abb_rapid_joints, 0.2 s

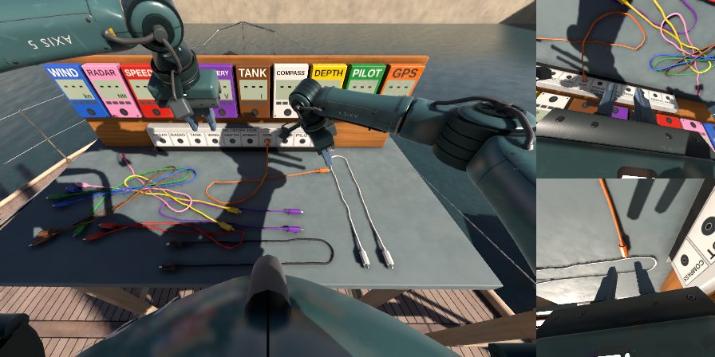R joints 89 18 -95 69 -108 103 -48, 564 -176 63, 5 -43 -90, 99 14 -1, 31. L joints 113 39 -97 104 -89 84 -115, 502 145 211, 35 0 -94, 0 100 0, 31. Torso joints 361. Base. Head 0 46. Camera 109 -1 440, 70 0 -72, 0 -100 0
T_ROB_R: MoveAbsJ [88.7,18.2,-94.7,69.4,-107.9,102.7,-48.2], vmax, fine, tool0;
T_ROB_R: g_MoveTo 30.9;
T_ROB_L: MoveAbsJ [112.7,38.9,-96.7,104.0,-89.4,84.4,-114.9], vmax, fine, tool0;
T_ROB_L: g_MoveTo 30.8;
Set_torso [361.2];
Set_base [0.0,0.0,0.0];
Set_head [0.0,45.9];

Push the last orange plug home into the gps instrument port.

T_ROB_R: MoveAbsJ [86.5,12.2,-100.3,64.6,-112.8,104.6,-44.5], vmax, fine, tool0;
